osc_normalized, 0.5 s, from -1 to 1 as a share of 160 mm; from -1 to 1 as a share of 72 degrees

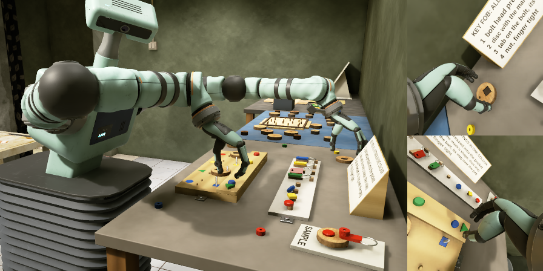R 564 -145 865, 0 0 -100, 98 -18 0, 31, tips 13 17 104, 20 61 105, 6 61 105. L 810 255 838, 0 0 -100, -98 19 0, 61, tips 12 -3 104, 20 -76 105, 5 -76 105. Base. Camera 776 -846 1118, -35 91 -23, 93 37 1

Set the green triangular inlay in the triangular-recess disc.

[-0.017, 0.005, -0.008, 0.001, 0.001, -0.144, 0.26, 0.000, 0.007, 0.000, 0.000, 0.000, 0.000, 0.000, -0.007, 0.000, 0.000, 0.000, 0.000, 0.000, 0.000, 0.000, -0.51, 0.000, 0.000, 0.000, 0.000, 0.000, 0.000, 0.000, 0.000, 0.000, 0.000, 0.000, 0.000]
